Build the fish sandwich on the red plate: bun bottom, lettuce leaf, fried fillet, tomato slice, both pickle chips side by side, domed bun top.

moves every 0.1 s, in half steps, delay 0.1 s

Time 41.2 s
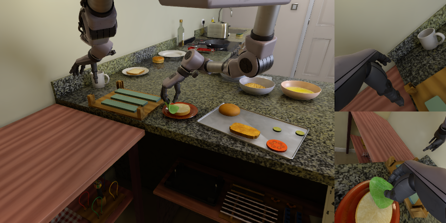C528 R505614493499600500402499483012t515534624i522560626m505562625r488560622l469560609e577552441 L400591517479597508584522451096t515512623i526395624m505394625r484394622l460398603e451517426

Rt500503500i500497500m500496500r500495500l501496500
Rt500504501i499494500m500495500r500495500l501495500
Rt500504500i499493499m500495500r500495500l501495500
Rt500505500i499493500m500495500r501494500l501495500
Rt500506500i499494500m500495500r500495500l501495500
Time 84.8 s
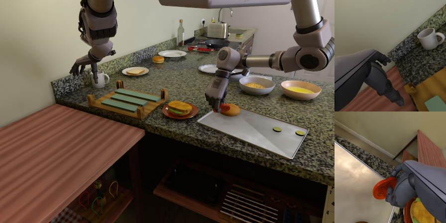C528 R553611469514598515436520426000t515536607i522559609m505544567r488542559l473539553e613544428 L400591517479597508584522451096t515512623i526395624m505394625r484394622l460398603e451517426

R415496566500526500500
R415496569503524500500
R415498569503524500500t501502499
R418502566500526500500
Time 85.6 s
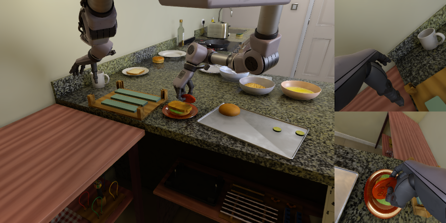C528 R520612495518598510414521452000t516537607i522559610m505544567r488542559l473539553e580550446 L400591517479597508584522451096t515512623i526395624m505394625r484394622l460398603e451517426

R476522521501508501500
R489520506
R492514500
R494512497
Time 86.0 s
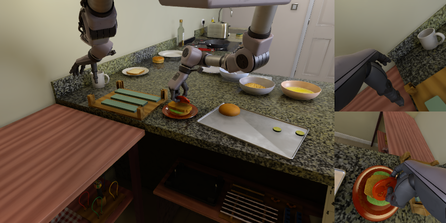C528 R516616498518598509413520456000t516537607i522559610m505544567r488542559l473539553e576550448 L400591517479597508584522451096t515512623i526395624m505394625r484394622l460398603e451517426

R496512496t500502500
R496512496
R493510496
R494506497i500497498
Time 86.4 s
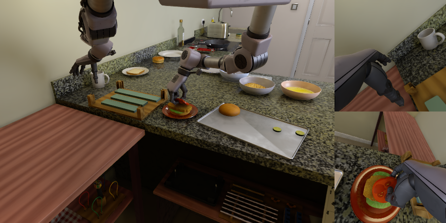C528 R515618497518598509413520456000t516537608i522559610m505544567r488542559l473539553e574550447 L400591517479597508584522451096t515512623i526395624m505394625r484394622l460398603e451517426

hold
hold
hold
Rt500501500m500500501r500500501l500500501
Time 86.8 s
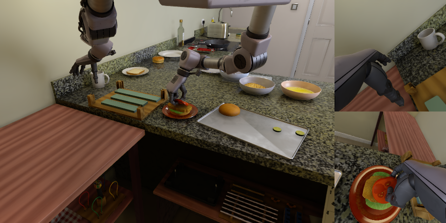C528 R514618497518598510413520456000t516537608i522559610m505544567r488542559l473539553e574550447 L400591517479597508584522451096t515512623i526395624m505394625r484394622l460398603e451517426

R500502500t500499500i500499499m500500504r500499504l500499504
R497504500497500503500t500494501i500503500m500500506r500498506l500499505
R494504497495500509500t500497501i500500499m500500506r500499505l500499505
R494504497495500512500t500494501i500503499m500500505
R493506496494500513500t500497501i500500499m500501504
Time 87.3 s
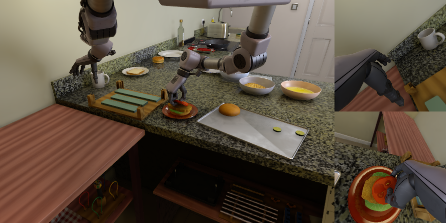C528 R514619497514599507412516455004t516533608i522561610m505543573r489540565l473538559e574550448 L400591517479597508584522451096t515512623i526395624m505394625r484394622l460398603e451517426

R493506496494500513500t500493500i500503499
R494504497495500512500t500496500i500501499m500500501
R494502497495500509500t500494500i501504499m500500499
R494500497i501504500
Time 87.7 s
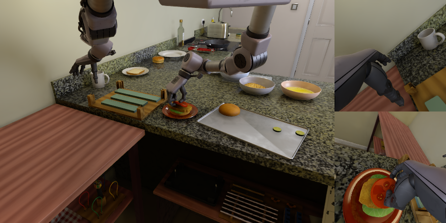C528 R512620496506600503411507455012t516527608i522564609m505544576r489540566l473538559e574550449 L400591517479597508584522451096t515512623i526395624m505394625r484394622l460398603e451517426

R494500497499500504500t500492500i501507500
Rt500494500
R497500497499500501500t500495500i501504500
R496500499t500498500i500503500
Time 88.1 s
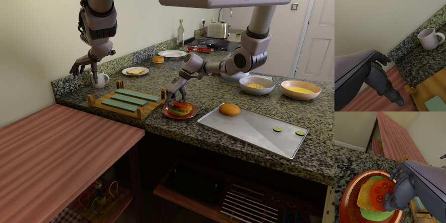C528 R511620495503600502411504455024t516519608i523572609m505544575r489540566l473538559e574550448 L400591517479597508584522451096t515512623i526395624m505394625r484394622l460398603e451517426

R496498499t500500501
R499494499t500501500
R500486500499500501500
R500482500497500503500
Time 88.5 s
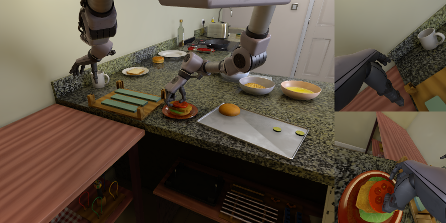C528 R510619495503600502411504454025t516519608i523574609m505544575r489540566l473538559e574550448 L400591517479597508584522451096t515512623i526395624m505394625r484394622l460398603e451517426

R501478501499500504500
R500478500499500504500
R500486500
R500494500499500501500
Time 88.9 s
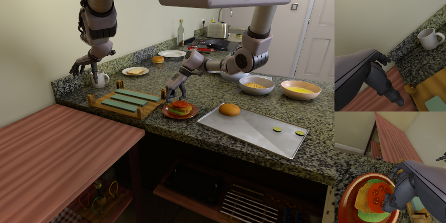C528 R510615495500600501411500454025t516519608i523574609m505544575r489540566l473538559e576550448 L400591517479597508584522451096t515512623i526395624m505394625r484394622l460398603e451517426

hold
hold
R514490494
R532482489499500499500
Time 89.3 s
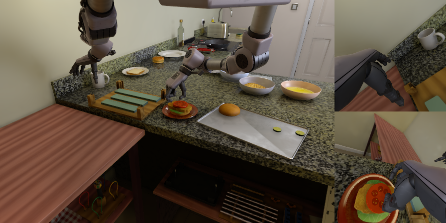C528 R510614495500600500411500455025t516519608i523574609m505544575r489540566l473538559e577550448 L400591517479597508584522451096t515512623i526395624m505394625r484394622l460398603e451517426

R564490477497500497500
R585504469496500499500
R601512460494500497500
R604514460494500497500
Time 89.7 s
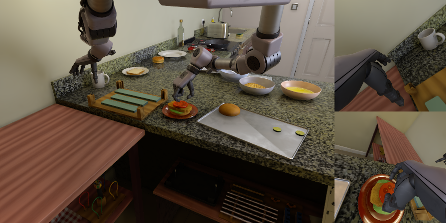C528 R525613489501600498411500455025t516519608i523574609m505544575r489540566l473538559e592549442 L400591517479597508584522451096t515512623i526395624m505394625r484394622l460398603e451517426

R606516461494500497500
R606516461496500496500
R608516458496500496500
R607516460494500497500
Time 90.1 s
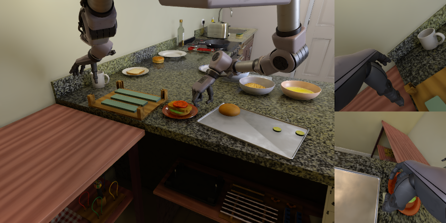C528 R547616481503600495411500455025t516519608i523574609m505544575r489540566l473538559e610544436 L400591517479597508584522451096t515512623i526395624m505394625r484394622l460398603e451517426

R607516460494500497500
R603516461496500496500
R604516460496500496500
R607516460494500497500
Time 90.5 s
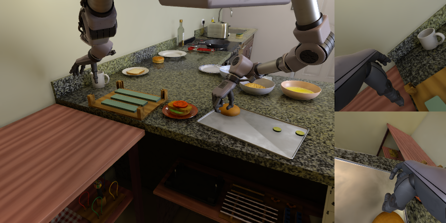C528 R569619472505599491411501455025t516519608i523574609m505544575r489540566l473538559e626535432 L400591517479597508584522451096t515512623i526395624m505394625r484394622l460398603e451517426

R606516461494500497500
R603516461
R604516460497500497500
R607516460496500496500
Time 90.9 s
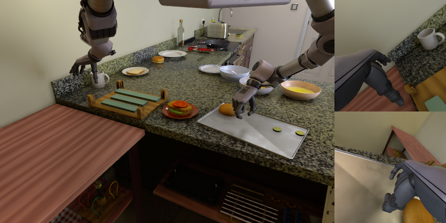C528 R592623464507599488411500455025t516519608i523574609m505544575r489540566l473538559e636526429 L400591517479597508584522451096t515512623i526395624m505394625r484394622l460398603e451517426

R600514461496500496500
R593514463496500496500
R579512469
R554508479497500500500
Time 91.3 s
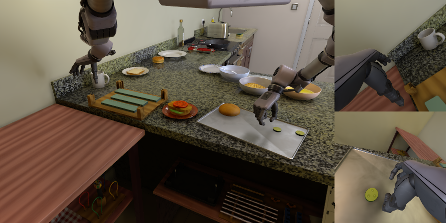C528 R613625455509598484411501455025t516519608i523574609m505544575r489540566l473538559e641520427 L400591517479597508584522451096t515512623i526395624m505394625r484394622l460398603e451517426

R531504487
R508502497499500499500
hold
R499500501
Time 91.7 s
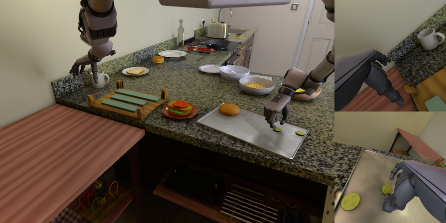C528 R618626453509598483411500455025t516519608i523574609m505544575r489540566l473538559e641520426 L400591517479597508584522451096t515512623i526395624m505394625r484394622l460398603e451517426

R500502500
R499510501
R499520501
R499522501
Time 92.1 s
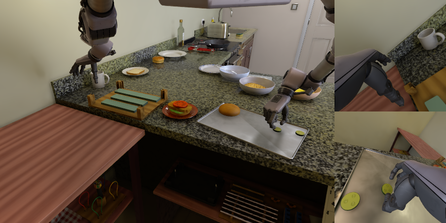C528 R618628454509598483411501455025t516519608i523574609m505544575r489540566l473538559e639522427 L400591517479597508584522451096t515512623i526395624m505394625r484394622l460398603e451517426

R500516500501498499500
R500510500
R499504499500500500500
hold
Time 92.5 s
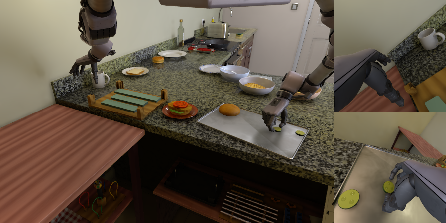C528 R618631454510598484411501454025t516519608i523574609m505544575r489540566l473538559e637524427 L400591517479597508584522451096t515512623i526395624m505394625r484394622l460398603e451517426

Rt500502500i500499500
Rt500506500i500496500
Rt500505500i500496500
Ri500496500
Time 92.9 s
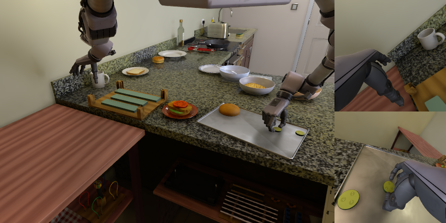C528 R618631453509598483411501455019t516523608i523571609m505544575r489540566l473538559e637524427 L400591517479597508584522451096t515512623i526395624m505394625r484394622l460398603e451517426

Ri500496500
Rt500501500i500496500
Rt500502500
Rt500501500i500500501
Ri500498500m500500498r500500499l500500499
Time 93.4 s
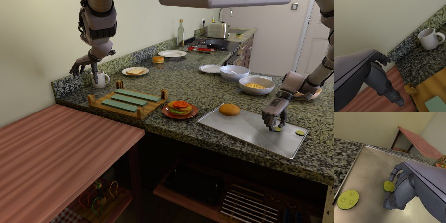C528 R618631453509598483411501455016t516525608i523567610m505544575r489540566l473538559e638524427 L400591517479597508584522451096t515512623i526395624m505394625r484394622l460398603e451517426

Rm500500497r500500498l500500498
Rt500501500i500497499m500500497r500500497l500500497
R501500501t500502499i500497499m500500497
Rr500500498
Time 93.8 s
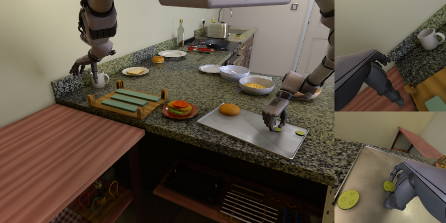C528 R618631453510598483411501455015t516525608i523566609m505544571r489540563l473538557e638524427 L400591517479597508584522451096t515512623i526395624m505394625r484394622l460398603e451517426

R500498500m500500498
R500496500t500502500
R500492500l500501499
R500488500
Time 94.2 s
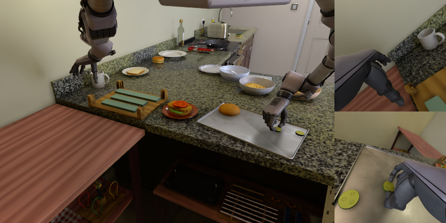C528 R618630454510598484411501454014t515526608i523565609m505544569r489540562l473538556e638523427 L400591517479597508584522451096t515512623i526395624m505394625r484394622l460398603e451517426

R500484500i500498500
R500480500
R501478501t500502500
R500478500
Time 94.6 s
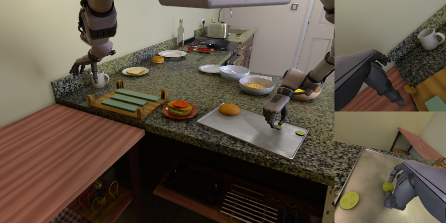C528 R618626454510598483411501455013t515526608i522564610m505544569r489540562l473539555e641520427 L400591517479597508584522451096t515512623i526395624m505394625r484394622l460398603e451517426

R500486500m500500501l500499501
Rr500500501
Rm500499502
Rr500500502l500500501
R496500502
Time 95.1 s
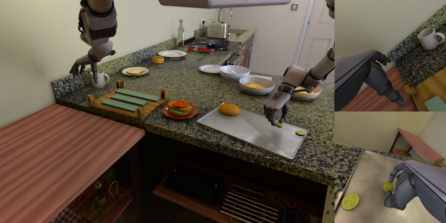C528 R618624454510598484411501454012t515527609i522564610m505543571r489540563l473538557e642518427 L400591517479597508584522451096t515512623i526395624m505394625r484394622l460398603e451517426

R480496507m500500501l500500501
R462494515l500500501
R442492523r500500501
R425490529m500500501
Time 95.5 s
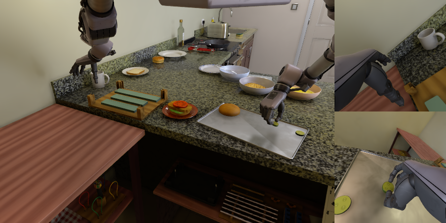C528 R611623456510598484411501455012t515527609i522564610m505543572r489540564l473538558e641519428 L400591517479597508584522451096t515512623i526395624m505394625r484394622l460398603e451517426

R408488535
R401486540
R396486540
R394486542
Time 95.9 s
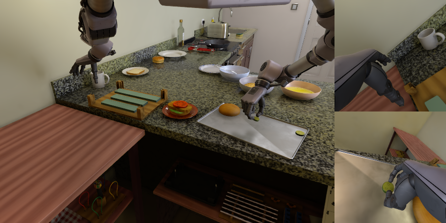C528 R590620464510598484411501454012t515527609i522564610m505543573r489540565l473538558e634527431 L400591517479597508584522451096t515512623i526395624m505394625r484394622l460398603e451517426

R393486540
R394484542
R394486542
R390486543
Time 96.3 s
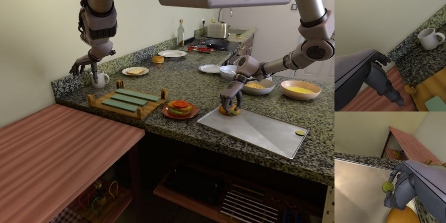C528 R568617473510598484411501454012t515527609i522564610m505543573r489540565l473538558e621538436 L400591517479597508584522451096t515512623i526395624m505394625r484394622l460398603e451517426

R392486542
R394484542
R394486542l500500501
R392488542
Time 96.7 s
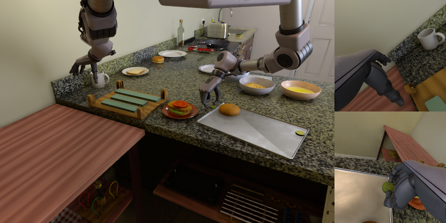C528 R546614482510598483411501455012t515527609i522564610m505543573r489540565l473538558e603546442 L400591517479597508584522451096t515512623i526395624m505394625r484394622l460398603e451517426

R392492542
R400496539
R412504534
R428512526t500499500i500502500m500500502r500500501l500500501
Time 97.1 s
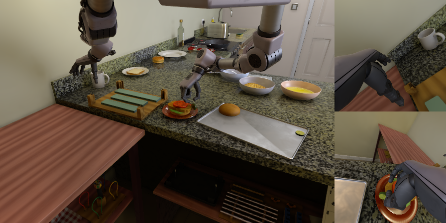C528 R524614490510598483411501455010t515528608i522563609m505543573r489540565l473538559e583548450 L400591517479597508584522451096t515512623i526395624m505394625r484394622l460398603e451517426

R457522518t500499500
R482524508i500503500
R496518502t500496500i500505500
Rt500493500i501508500
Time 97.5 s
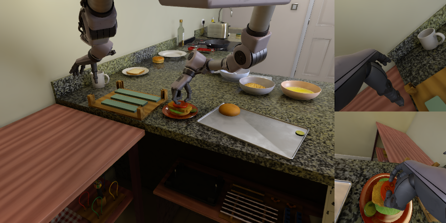C528 R518618493510598483411501454014t515526608i523567609m505543575r489540566l473538560e576548453 L400591517479597508584522451096t515512623i526395624m505394625r484394622l460398603e451517426

Rt500492501
Rt500495500
hold
Ri500501500
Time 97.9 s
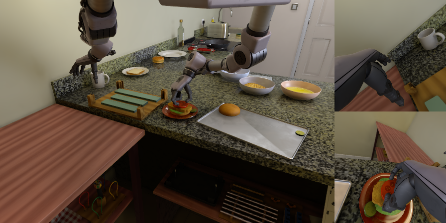C528 R518618493509598484411501455025t515519608i523574609m505543575r489540566l473538560e576548453 L400591517479597508584522451096t515512623i526395624m505394625r484394622l460398603e451517426

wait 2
R504488501501504501500
R511478502502510504500
R523480502502520507500
R530490503502528510500
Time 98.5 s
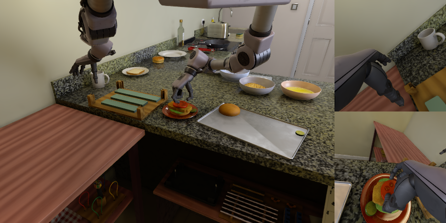C528 R520615493506599484408499461025t515519608i523574609m505543575r489540566l473538560e581548451 L400591517479597508584522451096t515512623i526395624m505394625r484394622l460398603e451517426

R534498504505532513500
R538500505506534514500
R537500504508534512500
R537500504508536512500
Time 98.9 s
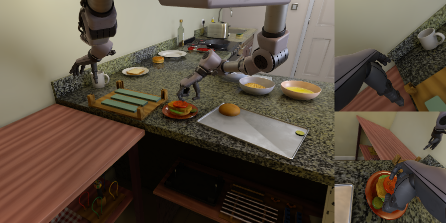C528 R527614494493599488402492484025t515519608i523574609m505543575r489540566l473538560e595548444 L400591517479597508584522451096t515512623i526395624m505394625r484394622l460398603e451517426

R536500503509536511500
R536502503509534511500
R536502503509534511500
R533502503510532509500
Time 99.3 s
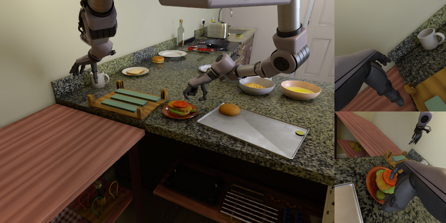C528 R535614495483599497402484509025t515519608i523574609m505543575r489540566l473538560e606546435 L400591517479597508584522451096t515512623i526395624m505394625r484394622l460398603e451517426

R527502500509526505500
R518502501507520504500
R510500501
R503500500501504501500
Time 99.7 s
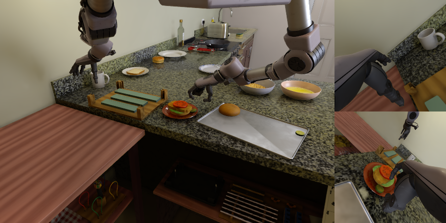C528 R539614496480598505405480523025t515519608i523574609m505543575r489540566l473538560e612544429 L400591517479597508584522451096t515512623i526395624m505394625r484394622l460398603e451517426

hold
hold
hold
Rt500498504i500503506
Rt500491512i501513514
